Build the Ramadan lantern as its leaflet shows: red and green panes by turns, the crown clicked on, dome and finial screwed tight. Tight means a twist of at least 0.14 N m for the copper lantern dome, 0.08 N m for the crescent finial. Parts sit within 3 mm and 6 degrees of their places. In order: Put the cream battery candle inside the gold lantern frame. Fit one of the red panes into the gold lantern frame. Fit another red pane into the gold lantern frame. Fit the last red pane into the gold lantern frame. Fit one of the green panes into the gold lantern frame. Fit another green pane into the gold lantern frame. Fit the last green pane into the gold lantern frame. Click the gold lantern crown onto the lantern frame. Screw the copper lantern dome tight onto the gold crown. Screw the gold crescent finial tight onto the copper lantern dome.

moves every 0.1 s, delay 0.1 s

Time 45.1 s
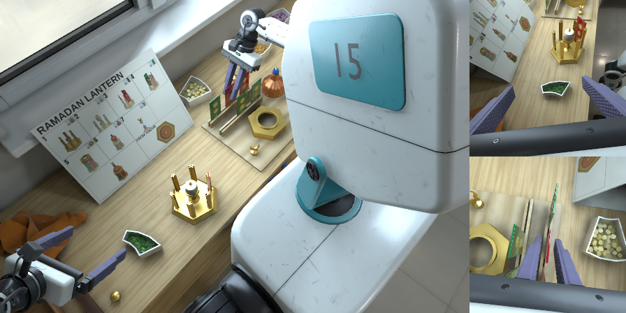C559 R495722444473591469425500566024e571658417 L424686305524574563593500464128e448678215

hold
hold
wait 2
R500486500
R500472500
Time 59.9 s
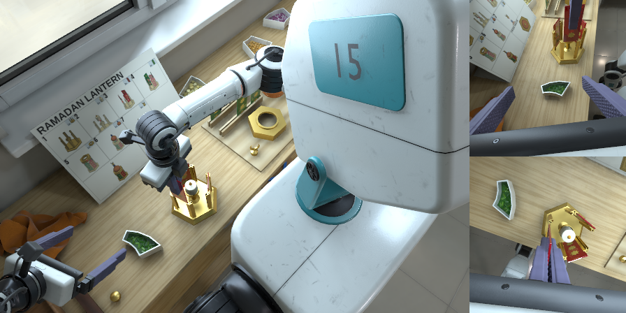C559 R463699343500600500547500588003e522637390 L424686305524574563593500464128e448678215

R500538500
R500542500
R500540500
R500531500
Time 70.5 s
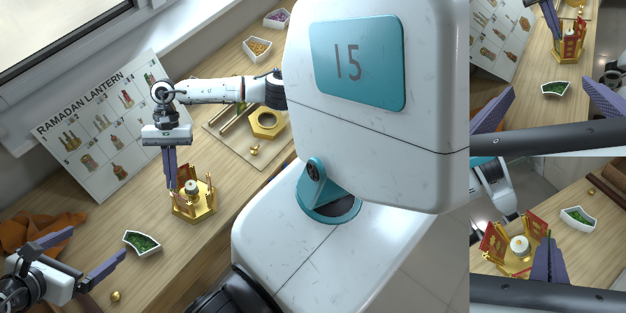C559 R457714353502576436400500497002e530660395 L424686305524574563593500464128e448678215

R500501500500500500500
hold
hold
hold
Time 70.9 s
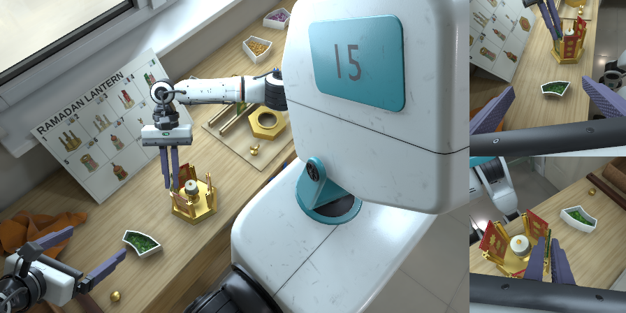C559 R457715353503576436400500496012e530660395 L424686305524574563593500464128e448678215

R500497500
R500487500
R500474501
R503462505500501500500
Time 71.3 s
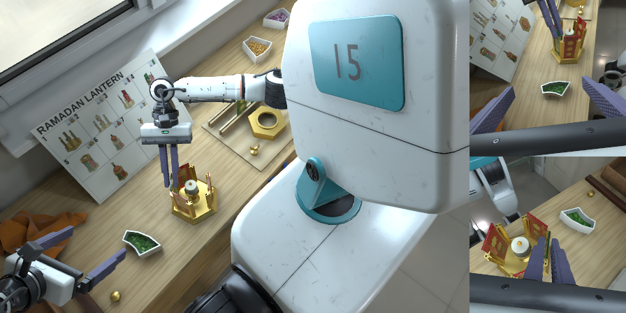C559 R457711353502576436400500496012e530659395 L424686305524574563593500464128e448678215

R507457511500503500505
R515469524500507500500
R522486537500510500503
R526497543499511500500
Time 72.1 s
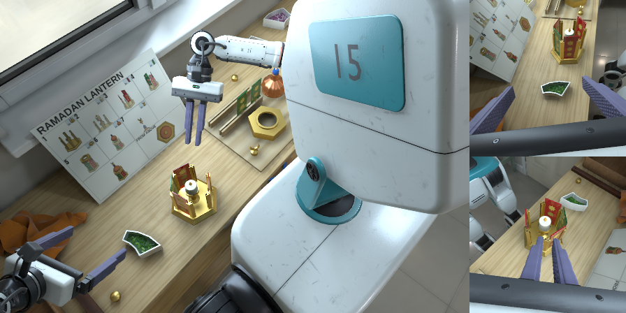C559 R473696380486577438402500521017e554654413 L424686305524574563593500464128e448678215

R527501544499511500505
R527502544500511499504
R526502544500511499506
R526501544500511500500
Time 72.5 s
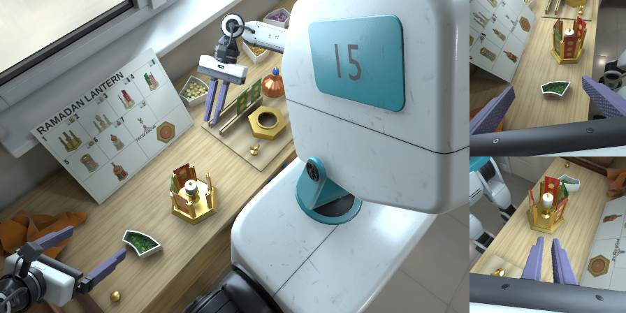C559 R486697402474576441409500540022e574655418 L424686305524574563593500464128e448678215

R527501545500512500500e531494503
R527501545500512500500
R527502545501511500503
R527504544500511499500
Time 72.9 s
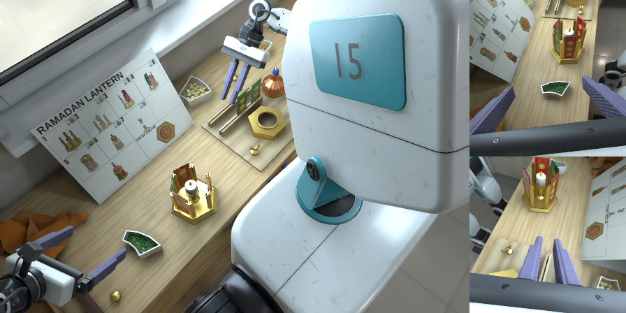C559 R496697419464576446416500554024e584653419 L424686305524574563593500464128e448678215

R525507541500511499500
R517515529500508500500
R509522515501504500500
R503516505
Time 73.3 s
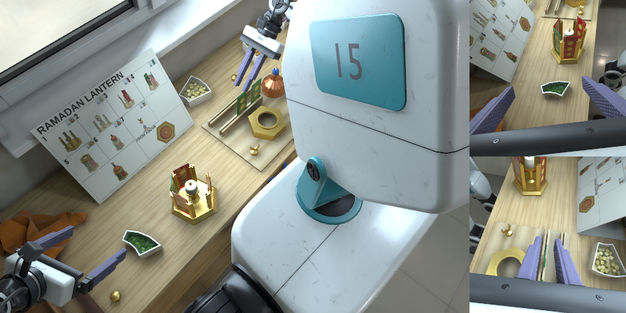C559 R505702434458576451424500565024e591653419 L424686305524574563593500464128e448678215

hold
R500501500
hold
R500502500
R499512500
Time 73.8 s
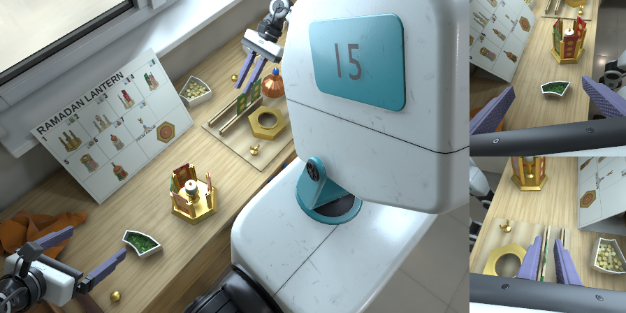C559 R505705435458577452425500566024e591654419 L424686305524574563593500464128e448678215

R499523500
R500528499
R501527500
R500517500
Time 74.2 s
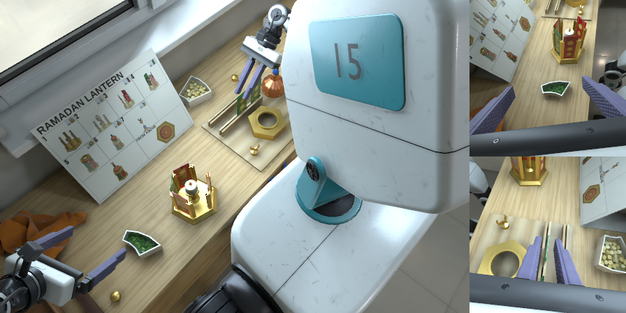C559 R505713435458577452424500566024e590657418 L424686305524574563593500464128e448678215

hold
hold
R500499500500501500476
hold
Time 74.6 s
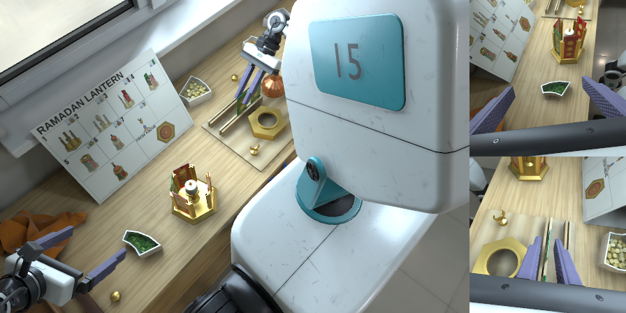C559 R505717435458577452424500566024e590659418 L424686305524574563593500464128e448678215

hold
hold
hold
hold
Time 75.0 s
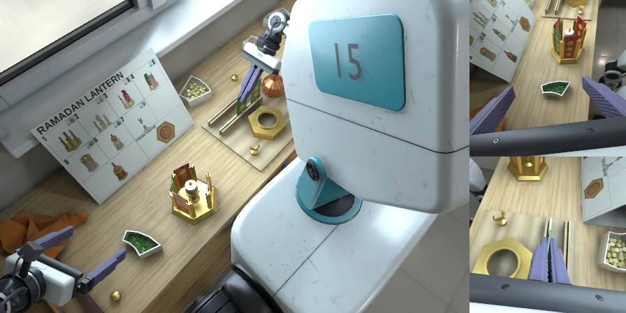C559 R505717435457577452425500566003e590659418 L424686305524574563593500464128e448678215

hold
hold
R500487500
R500472500
R500458499
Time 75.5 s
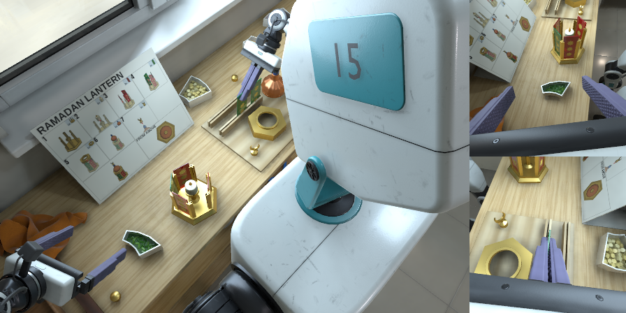C559 R505714435457577452425500566002e590658418 L424686305524574563593500464128e448678215

R499450497
R497448491
R495450484499501500500
R492455476499502500500e507483502
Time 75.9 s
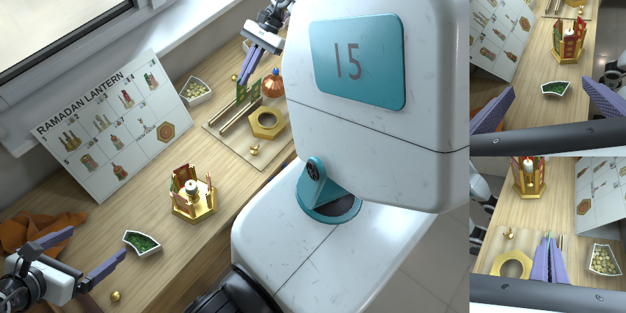C559 R504692432457577452425500567002e592651419 L424686305524574563593500464128e448678215

R489461468499503500500
R486471460500503500500
R484479455500504501500
R483488452499504501500
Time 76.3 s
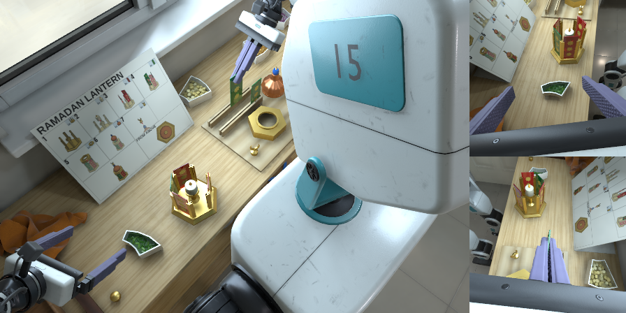C559 R499677417455577455429500570002e596645420 L424686305524574563593500464128e448678215

R483494450499504500500
R483498450499504500500
R483499450499504501500
R483500450499505501500
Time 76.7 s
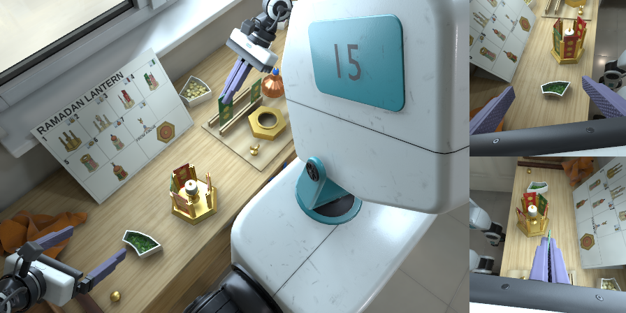C559 R491674392452577458434500575002e595645420 L424686305524574563593500464128e448678215

R483501449499505500500
R483500449500504500500
R482499450500504500500e474495503
R483500450499505500500
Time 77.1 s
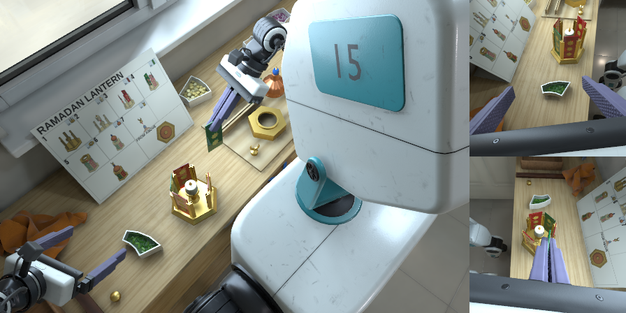C559 R485675373449577461439500579002e589645420 L424686305524574563593500464128e448678215

R483500450499505500500
R483500450500504501500
R484502453500504501500
R489510465499503500500
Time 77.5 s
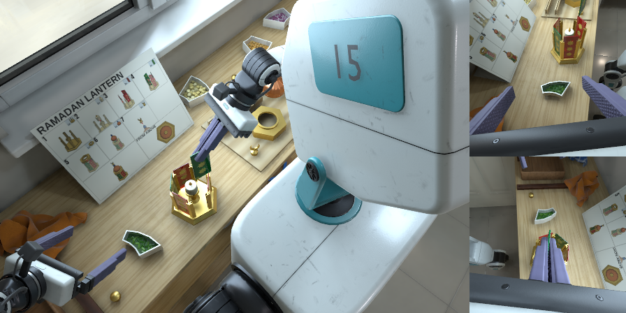C559 R477675351447577465444499583002e573643420 L424686305524574562593500464128e448678215

R493517480499502500500
R497513492
hold
hold
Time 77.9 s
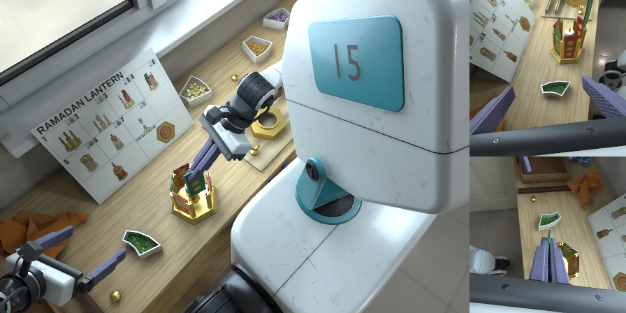C559 R475680343445576465447500585002e563645418 L424686305524574563593500464128e448678215

hold
R500509500
R500518499
R501518499
R501515500
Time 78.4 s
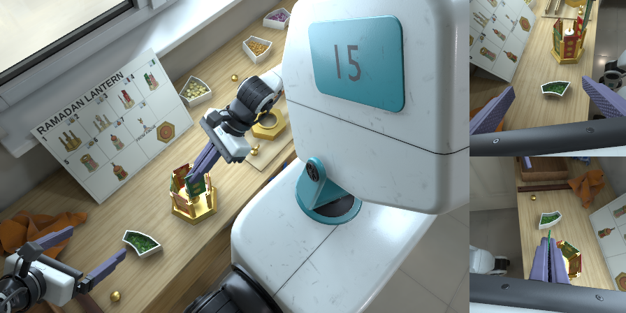C559 R475684343446576465447500585002e564647418 L424686305524574563593500464128e448678215

R500513500
R500512500
hold
R500502500
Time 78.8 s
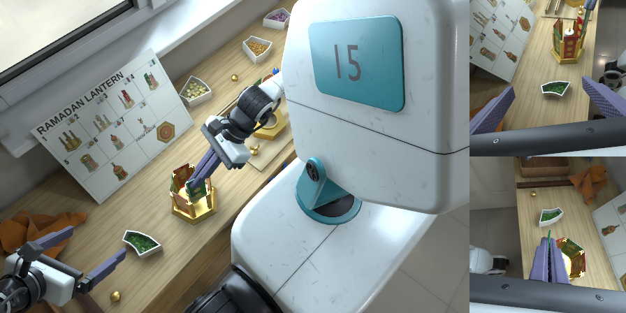C559 R475690343445576466447500585002e565651418 L424686305524574563593500464128e448678215

hold
hold
R500511500e502502500
R500523500
R500532500
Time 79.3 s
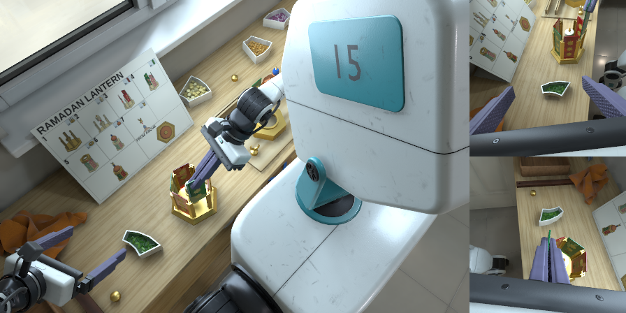C559 R475692343446577466447500585002e565651417 L424686305524574563593500464128e448678215

R501536500
R500535500
R500531500
R501524500
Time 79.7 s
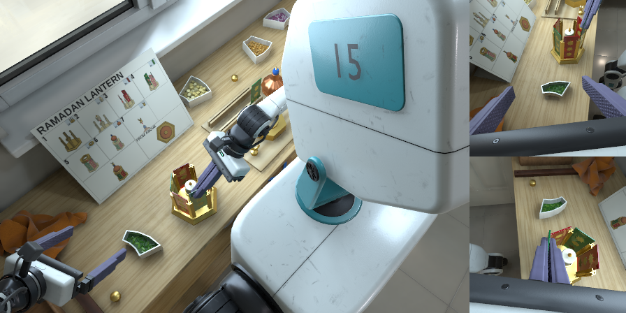C559 R475707343445576466447500585002e567660416 L424686305524574563593500464128e448678215

R501516500
R500508500
hold
hold
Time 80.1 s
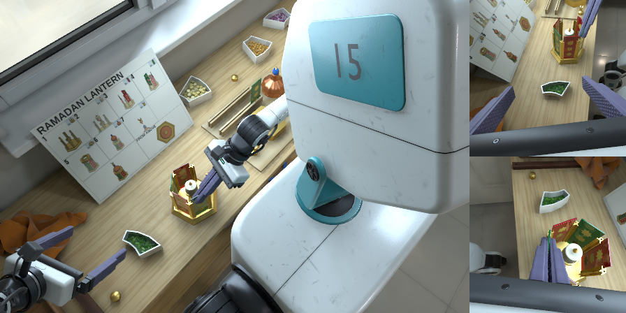C559 R475714343445576465447500585002e569664415 L424686305524574563593500464128e448678215

R500501500500500500515
R500501500500500500510
hold
hold
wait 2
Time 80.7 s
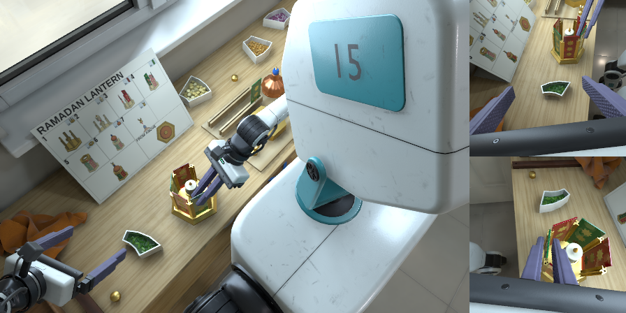C559 R475715343446576466447500585012e569664415 L424686305524574563593500464128e448678215

R500493500
R500481500
R501469502e496478506
R503459506e498472507
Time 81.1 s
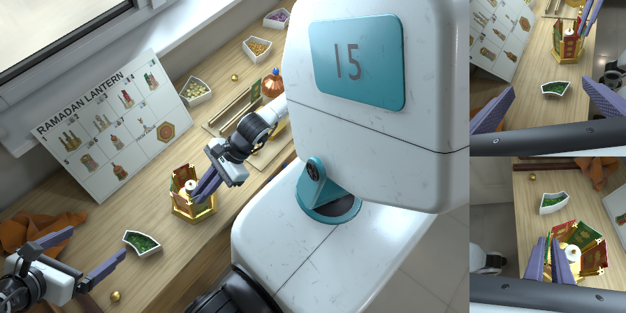C559 R475711343445576465447500585012e568662415 L424686305524574563593500464128e448678215

R507462517501499499504
R513478533501497499500
R517491543501496499500
R519498546501496498500
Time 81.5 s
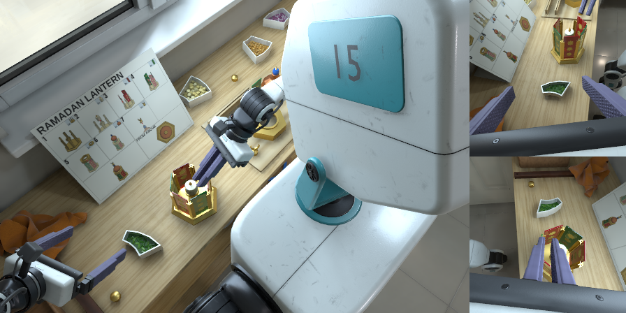C559 R478697351447577465445499584012e574652419 L424686305524574563593500464128e448678215

R519501546501496498500
R519502547501496499500
R520502547501496499500
R520502547501497498500
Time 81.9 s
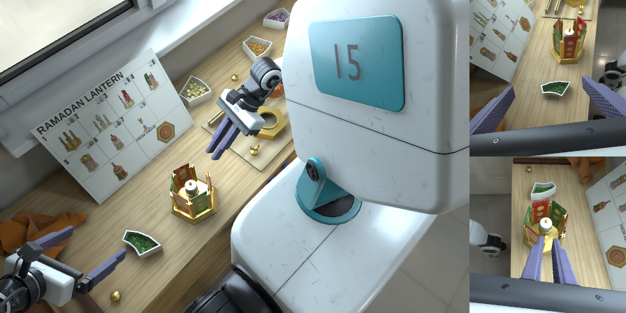C559 R486696371450579463440499580016e591649420 L424686305524574563593500464128e448678215

R519502547502497498505
R519502547502496498500
R519501547502496498503
R519501547501496498500
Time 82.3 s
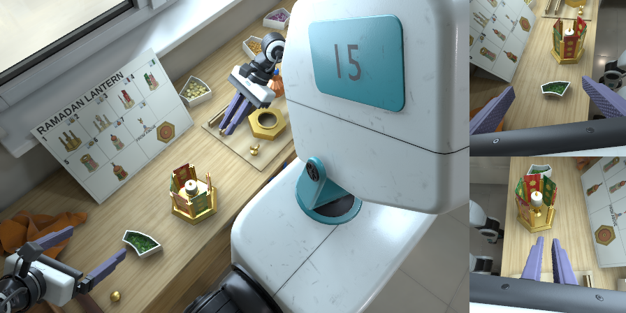C559 R495697392454580462436499577016e601648418 L424686305524574563593500464128e448678215

R519502547501496498500e506495499
R519502546502496499500
R519502547502497499500
R519502547502497498500
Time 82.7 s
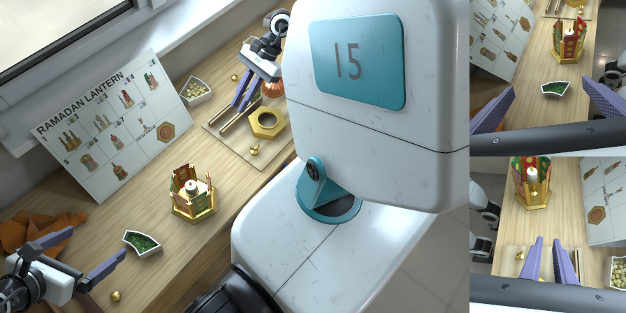C559 R503697412458582461431500573019e603646418 L424686305524574563593500464128e448678215

R519501547502496498504
R519501547502496498500
R519503546502497498505
R518506546502497498500
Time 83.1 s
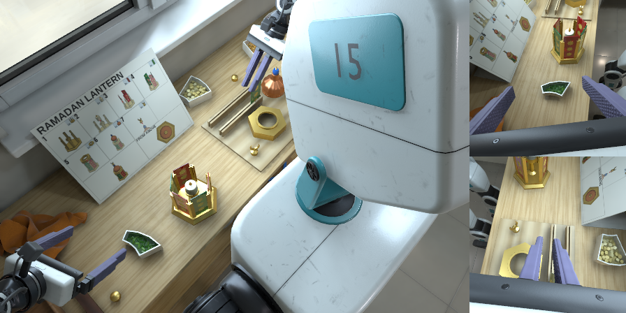C559 R512698436462583460427500569024e598646419 L424686305524574563593500464128e448678215

R515512537502497498500
R508521522
R504521510
hold
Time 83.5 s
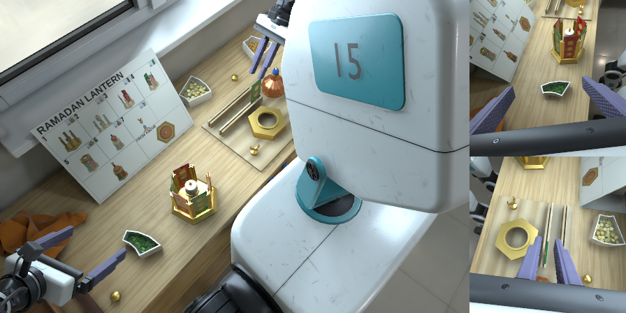C559 R518703449465584459425500566024e592647420 L424686305524574563593500464128e448678215

R500502501
hold
hold
R500508500
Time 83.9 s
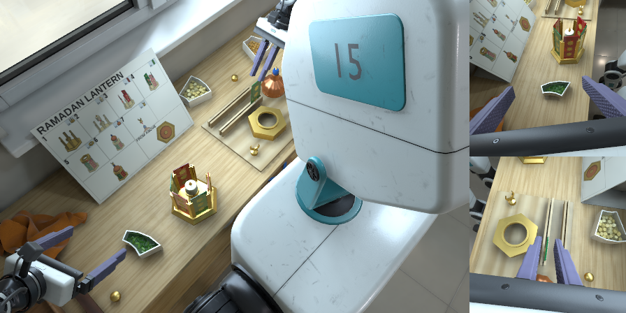C559 R518706449465585460425500566024e591648420 L424686305524574563593500464128e448678215

R499516500
R499523499
R499525500
R500524500
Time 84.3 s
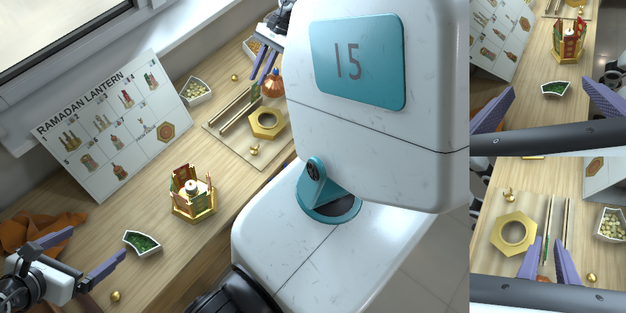C559 R518712449465585460425500566024e591650420 L424686305524574563593500464128e448678215

R500520500
R500511500
R500503500
hold
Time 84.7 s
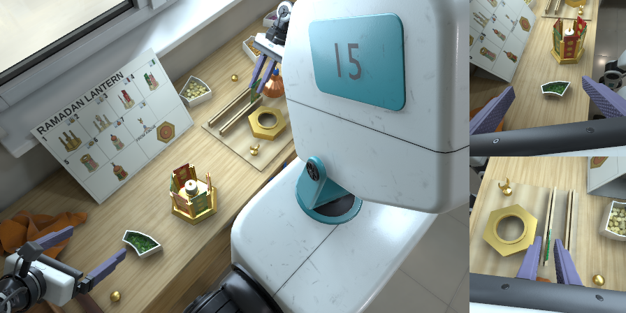C559 R518720449465585460425500566024e589654419 L424686305524574563593500464128e448678215

R500500500500500500476
hold
hold
hold
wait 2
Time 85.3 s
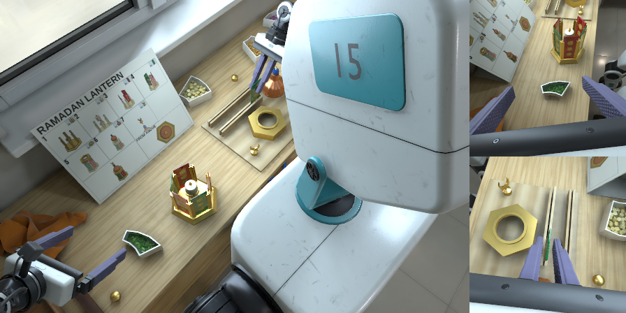C559 R518720449465585460425500566008e589654419 L424686305524574563593500464128e448678215

hold
hold
R500487500
R500472500
R500458499
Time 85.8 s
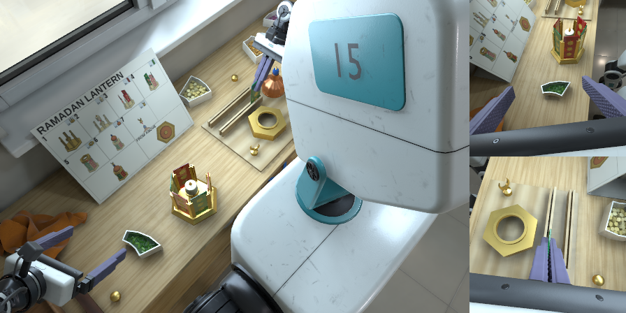C559 R517718449465585460425500566003e590653419 L424686305524574563593500464128e448678215

R498451497500501500500e506479503
R496448493500503500500
R493450486499506500500
R488455478499510500500
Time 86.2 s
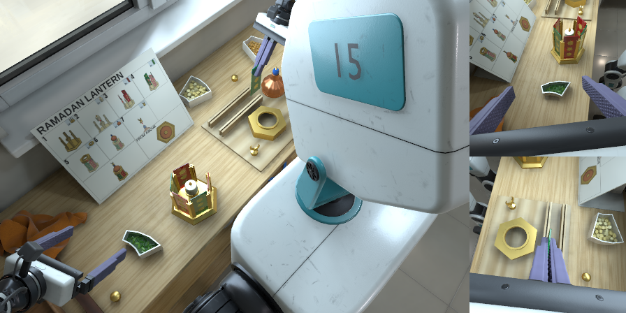C559 R517698448464585462427500568003e593645420 L424686305524574563593500464128e448678215

R483461471499513500500
R480470466500515501500
R479479463499517501500
R478488461499518501500
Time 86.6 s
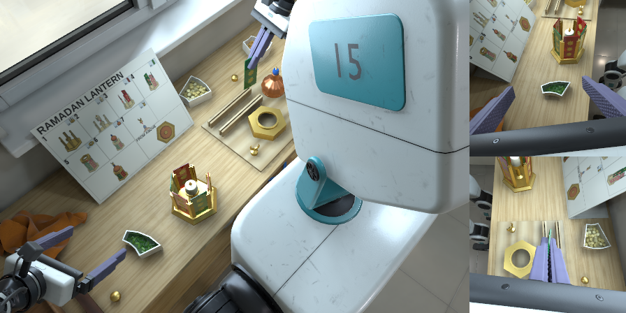C559 R510681436458585469441499580003e601640419 L424686305524574563593500464128e448678215

R478494461499519500500
R478498461499519500500
R478499461499518501500e499494501
R478500461499518501500
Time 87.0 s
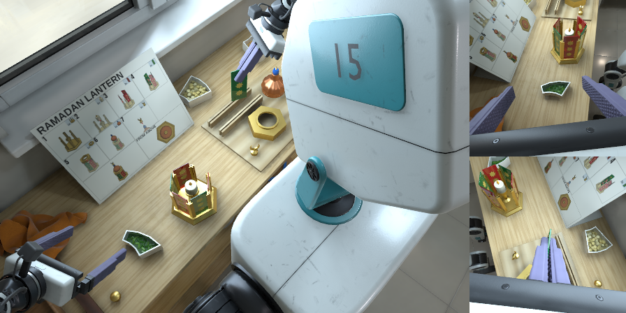C559 R501677419451585482466500594003e605639418 L424686305524574563593500464128e448678215

R479500461499518500500
R479500461499518500500
R479499462500519500500
R479500462500519500500
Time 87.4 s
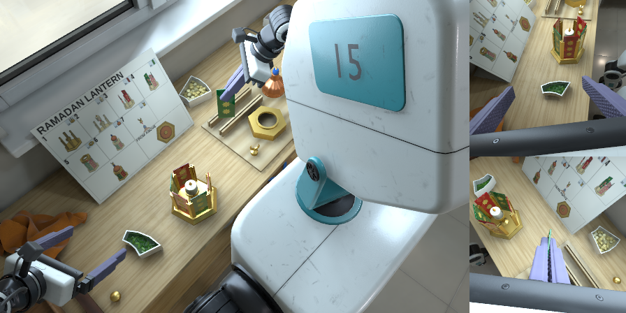C559 R490677399447585498496500600003e595636420 L424686305524574563593500464128e448678215

R480500461499519500500
R480500461499518501500
R480500462500518500500e440485494
R480500462500519500500
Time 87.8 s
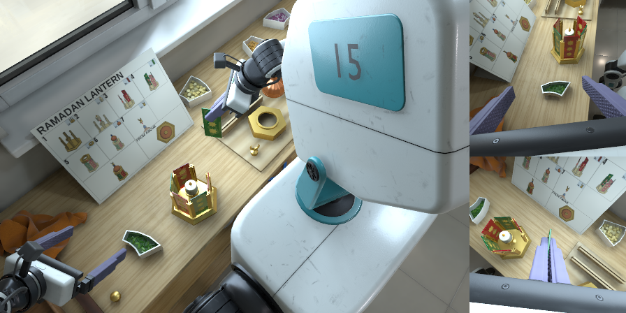C559 R482677384448585511520500598003e578633421 L424686305524574562593500464128e448678215

R481503463499518500500
R487511472499513501500
R492517483500508501500
R497513493
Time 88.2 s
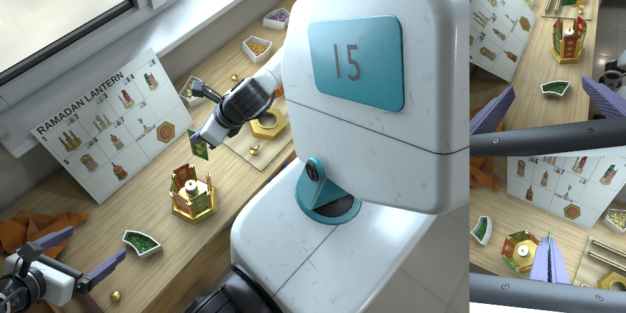C559 R475679369452585523543500590003e552628414 L424686305524574563593500464128e448678215

R499505498
hold
hold
R500510499500501499500
